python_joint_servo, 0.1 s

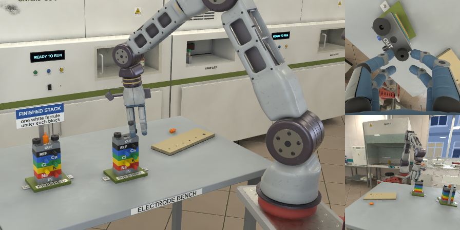R joints 46 27 103 -5 57 59, 633 -383 157, -13 2 -99, -19 -98 0, 31, tips 19 -23 147, 18 24 147, -18 22 147, -18 -22 146. Torso joints 398. Base. Camera 900 1036 699, -24 -91 -32, -97 25 3
arm.servo_j([0.797, 0.475, 1.792, -0.096, 0.987, 1.027])
arm.gripper.move(0.031)
arm.move_thumb(0.019, -0.023, 0.147)
arm.move_index(0.018, 0.024, 0.147)
arm.move_middle(-0.018, 0.022, 0.147)
arm.move_ring(-0.018, -0.022, 0.146)
torso.move(0.398)
base.move(0.000, 0.000, 0.000)

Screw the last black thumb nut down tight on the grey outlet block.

arm.servo_j([0.786, 0.461, 1.815, -0.154, 0.928, 0.562])
arm.gripper.move(0.030)
arm.move_index(0.018, 0.023, 0.147)
arm.move_middle(-0.018, 0.023, 0.147)
arm.move_ring(-0.018, -0.023, 0.147)
